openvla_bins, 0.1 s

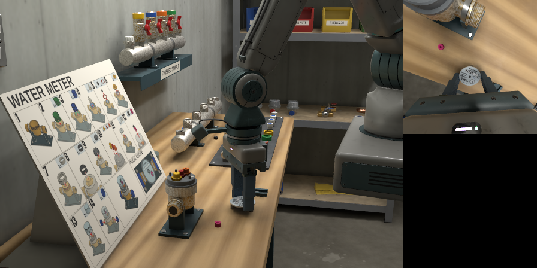R 82 128 954, 2 96 28, -29 -26 92, 49. Camera 401, -1 -96 -27

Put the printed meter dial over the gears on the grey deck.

128 120 126 128 128 128 108
